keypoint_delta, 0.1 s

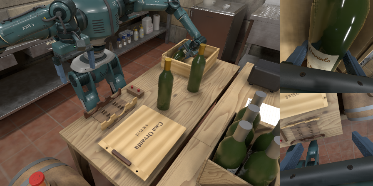R -215 368 565, 1 100 0, -64 0 -77, 110. L 328 681 1307, -35 72 60, -59 -67 46, 74. Base. Camera 1537, 0 63 77, 100 0 0

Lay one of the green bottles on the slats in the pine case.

R499500500 L500497499506507495494494505 B500500500
